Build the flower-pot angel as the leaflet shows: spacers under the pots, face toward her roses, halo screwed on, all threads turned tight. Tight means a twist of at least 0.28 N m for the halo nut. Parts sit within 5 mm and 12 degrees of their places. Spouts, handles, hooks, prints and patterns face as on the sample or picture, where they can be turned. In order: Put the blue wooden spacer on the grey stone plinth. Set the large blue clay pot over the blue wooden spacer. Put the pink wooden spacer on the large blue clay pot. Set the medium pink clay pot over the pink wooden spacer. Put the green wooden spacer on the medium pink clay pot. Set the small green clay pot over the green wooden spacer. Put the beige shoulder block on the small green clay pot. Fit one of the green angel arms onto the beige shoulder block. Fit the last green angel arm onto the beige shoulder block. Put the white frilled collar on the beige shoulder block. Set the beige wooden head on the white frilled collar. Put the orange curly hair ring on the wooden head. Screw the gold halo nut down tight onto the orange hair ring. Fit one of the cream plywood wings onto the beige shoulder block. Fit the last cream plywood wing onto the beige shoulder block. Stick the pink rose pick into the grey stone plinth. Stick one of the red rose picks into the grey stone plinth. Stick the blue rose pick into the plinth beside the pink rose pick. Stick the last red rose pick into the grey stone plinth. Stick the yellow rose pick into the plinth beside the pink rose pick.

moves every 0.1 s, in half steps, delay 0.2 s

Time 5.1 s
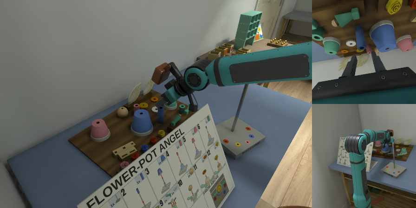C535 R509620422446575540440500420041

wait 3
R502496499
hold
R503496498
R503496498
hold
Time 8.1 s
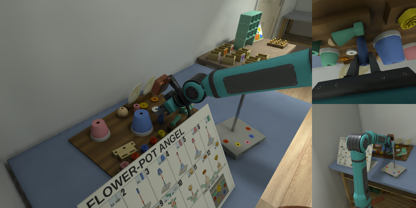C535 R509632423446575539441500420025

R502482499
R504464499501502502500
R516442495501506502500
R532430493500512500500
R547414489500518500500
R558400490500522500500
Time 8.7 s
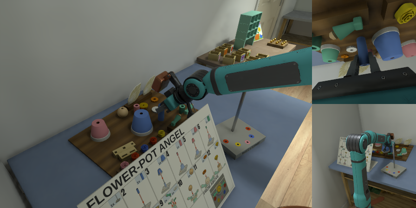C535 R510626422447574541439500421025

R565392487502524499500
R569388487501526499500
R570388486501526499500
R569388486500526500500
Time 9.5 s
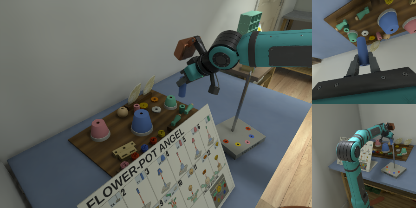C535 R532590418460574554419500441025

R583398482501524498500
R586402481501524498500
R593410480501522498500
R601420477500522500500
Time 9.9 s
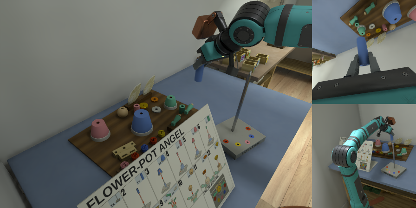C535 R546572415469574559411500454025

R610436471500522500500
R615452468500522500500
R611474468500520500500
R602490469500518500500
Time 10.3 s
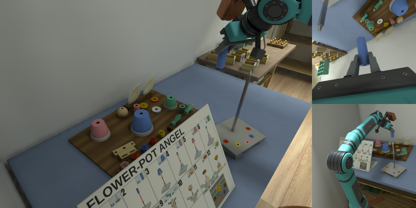C535 R564559411477574563406500466025

R579502474499514497500
R557506481499510498500
R532504490
hold
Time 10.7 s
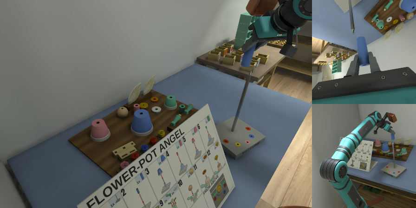C535 R580557406483574565403500475025

hold
hold
R500498498 E499500
E486497
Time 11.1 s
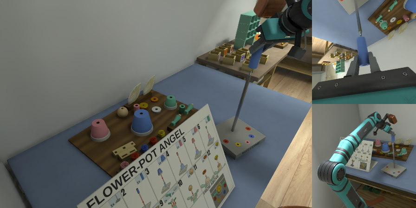C535 R583558406485575565403500477025

E461490
E428482
E396474
E368467
E349462
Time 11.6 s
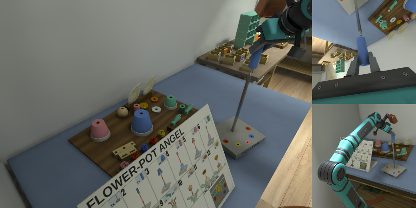C535 R583558406485575565403500477025

E339460
R502498498 E340460
E351463
E371468
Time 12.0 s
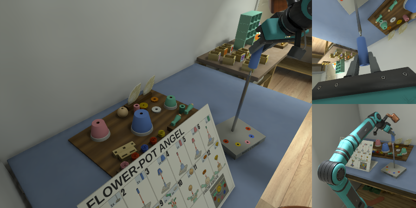C535 R583558405485575565403500477025

E400475
E435484
hold
hold
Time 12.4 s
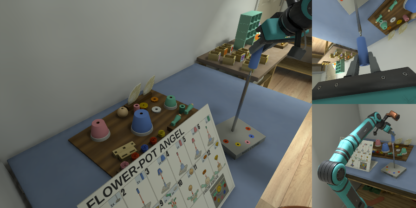C535 R583558405485575565403500477025

hold
hold
hold
hold
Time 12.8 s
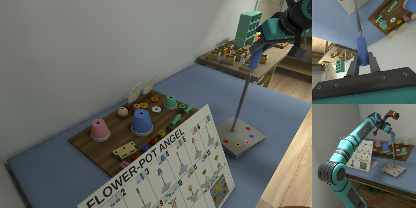C535 R583558405485575565403500477025

R499510497
R499522497502500501500
R499528497
R501526498
R501526498
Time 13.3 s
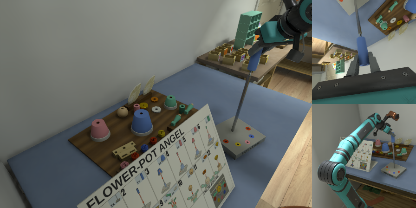C535 R582561405484574565403500477025

R501526498
R501532498
R501542498
R503558499
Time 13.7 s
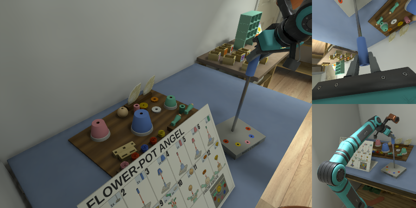C535 R582567405484574565403500477025

R501572498
R502580496
R502584496
R504584497
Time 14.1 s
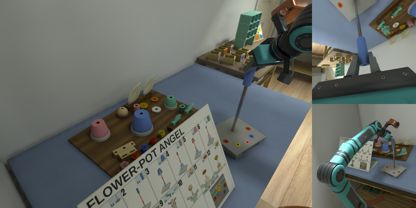C535 R582580405485574565403500477025

R503584499
R501584498
R501584498
R501584498
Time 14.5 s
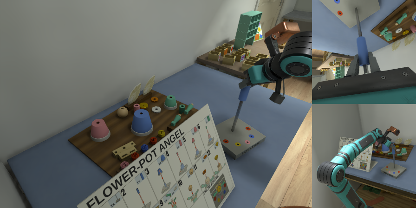C535 R583593405485574565403500477025

R501584498
R501584498
R502584496
R502582496
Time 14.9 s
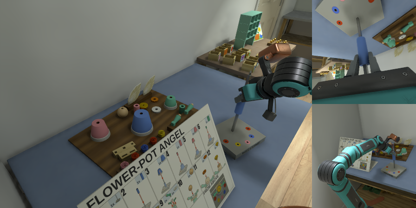C535 R582610405485574565403500477025

R502578496
R501566498
R501552498
R503536499
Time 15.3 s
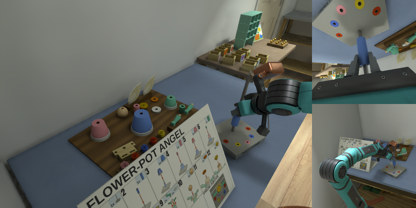C535 R582623405485574565403500477025

R503524499
R503512499
R501504498
hold
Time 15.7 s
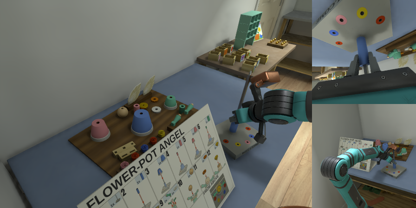C535 R583628405485574565403500477025

hold
hold
R501498498500500500510
hold
hold
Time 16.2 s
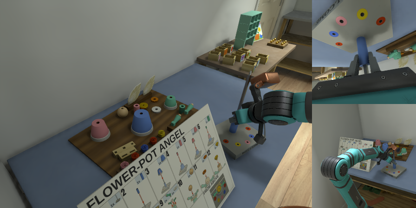C535 R583628405485574565403500477035

hold
R502492492
R507482479
R510466460
R515454447
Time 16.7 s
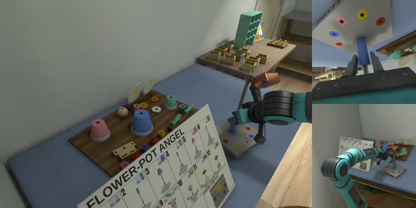C535 R583627403485574565403500477035

R513444437
R512436434
R501424435499502502540
R484412435500506500540
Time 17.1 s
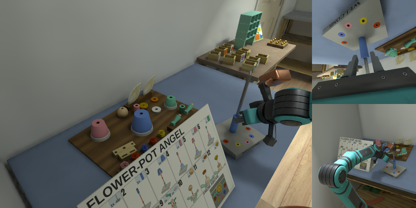C535 R585618394485574566403500477035

R458408446500508500539
R427416467498510499500
R402428490498510499500
R386438505498512499500
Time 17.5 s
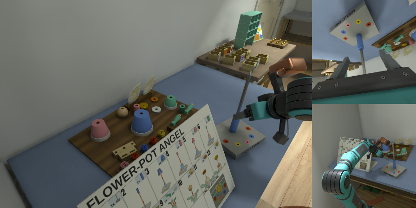C535 R580603384487574566402500481085

R381446514500512500500
R381450518500512500500
R381454520500512500500
R382458523500512500500
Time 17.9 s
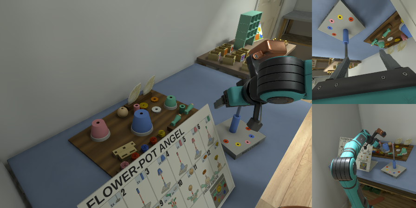C535 R557592387493574566401500489085

R380464524502512501500
R380474528502512501500
R380490533501514503500
R383506536499516502500
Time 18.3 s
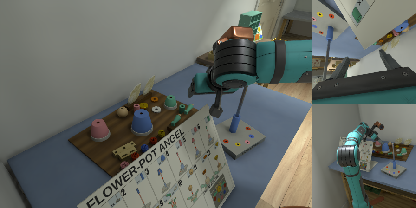C535 R538587390498574567400500496085

R387526539500518500500
R392542543500520500500
R402560546502520500500
R412572546502520500500
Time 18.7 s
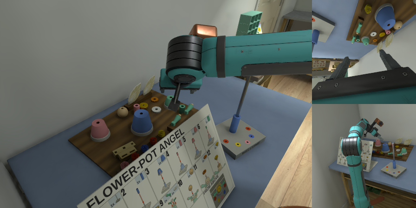C535 R515592398506575566400500508085

R422582545502518500500
R428588546500518500500
R434588542500518502500
R441582540500516502500
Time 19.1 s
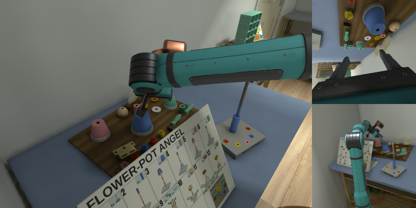C535 R501607406514574566402501520085

R453568532500514502500
R466548526500510500500
R478528516
R490514508
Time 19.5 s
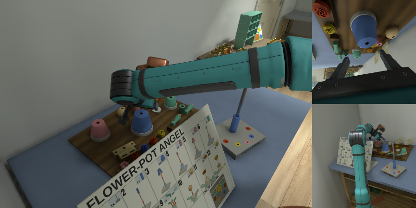C535 R493618411518574564404500527085

R498502502
hold
hold
R502512500
R502528500
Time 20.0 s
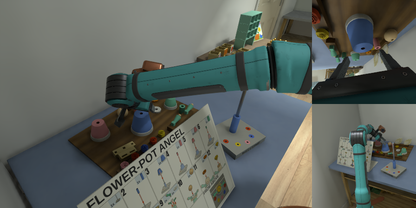C535 R491620412519574564404500528085

R502544500
R502546500
R502540500
R502530500
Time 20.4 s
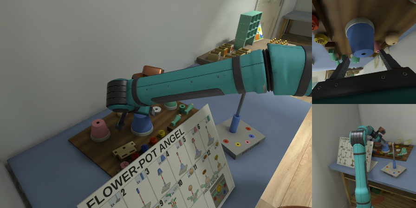C535 R491626412519574564404500528085

R502516500
hold
hold
R504498500500502500491
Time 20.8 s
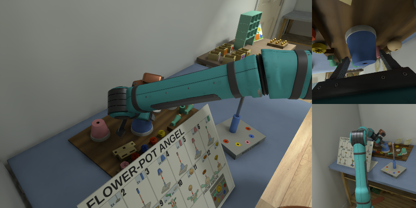C535 R491631412519574564404500528085

hold
hold
R502496500500500500491
hold
R502496500500500502491
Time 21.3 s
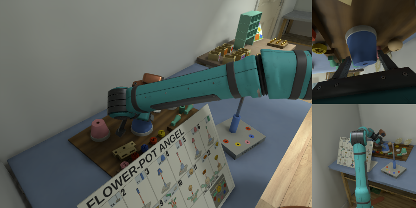C535 R491631412520574564404500529069

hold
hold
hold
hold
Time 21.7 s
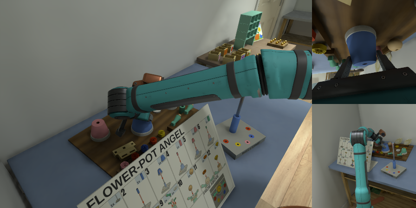C535 R491631412519574564404500529068

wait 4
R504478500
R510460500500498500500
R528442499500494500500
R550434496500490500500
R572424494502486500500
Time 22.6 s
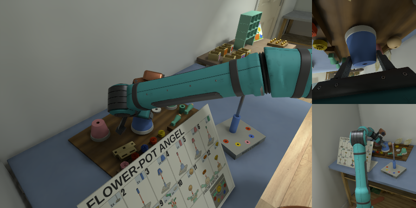C535 R493626412519574564404500528068

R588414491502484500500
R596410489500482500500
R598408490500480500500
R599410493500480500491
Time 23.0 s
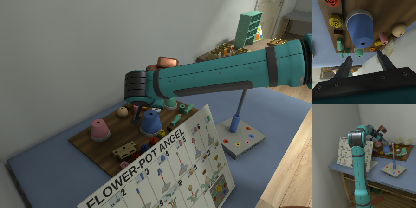C535 R506612411512574566402500519060

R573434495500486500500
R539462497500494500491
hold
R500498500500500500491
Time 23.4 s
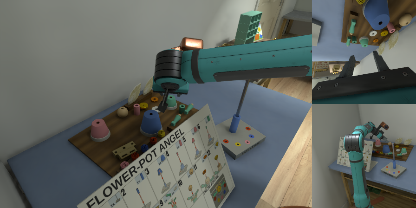C535 R519600410506574567400500509045

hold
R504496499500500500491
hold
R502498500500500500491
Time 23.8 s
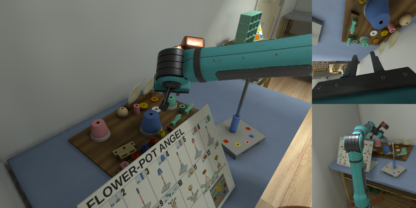C535 R519600410506574567400500509027

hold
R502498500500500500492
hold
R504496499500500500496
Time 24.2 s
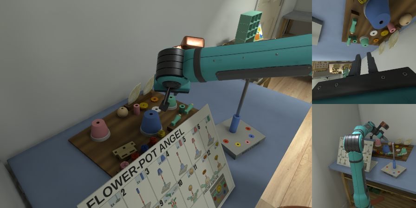C535 R519600410506574567400500509010

hold
R502498498500502500540
R494506501500506500540
R486514502500512500540
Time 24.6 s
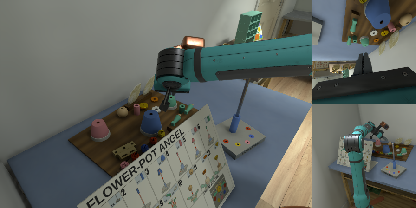C535 R520600410507574567400500510016

R477526503500522500540
R469534502500530500540
R461542504500536500520
R458548504500540500500
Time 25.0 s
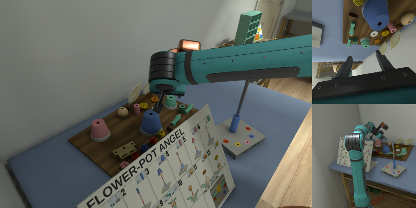C535 R516604410514574566402500521083

R456550504500542500500
R456550503500540500500
R460544503500536500500
R466538503500532500500
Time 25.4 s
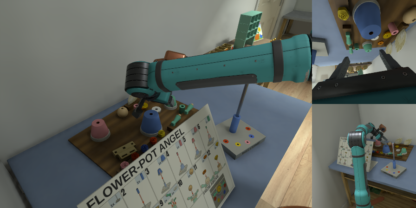C535 R508613411529574560410500544085

R475528500500526500500
R483520499500518500500
hold
R498502501
